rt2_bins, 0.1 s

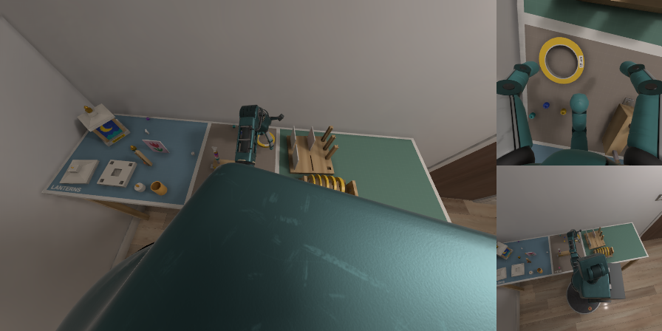R 149 -574 85, -10 -9 -99, 10 99 -10, 100, tips 0 -77 153, 67 39 152, 18 -11 99. Base. Head -72 61. Camera 50 -62 740, 15 -46 -88, -95 -31 0

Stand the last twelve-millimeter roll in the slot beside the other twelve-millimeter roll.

0 131 124 122 124 140 131 82 128 128 128 128 128 128 128 128 128 128 128 128 128 128
